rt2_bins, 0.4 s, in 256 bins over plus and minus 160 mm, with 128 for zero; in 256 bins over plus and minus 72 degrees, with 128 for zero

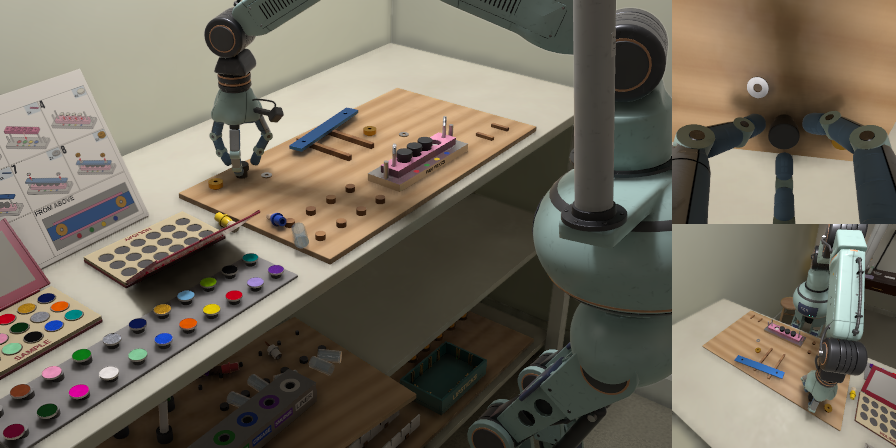R 596 227 43, 0 0 -100, 38 93 0, 40, tips 0 -28 146, 24 14 147, -24 14 146. Base. Camera -527 1275 779, 56 -66 -50, -77 -64 -1

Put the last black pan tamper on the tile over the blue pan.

0 128 128 128 128 128 128 198 128 131 128 125 126 129 131 126 128 128 128 128
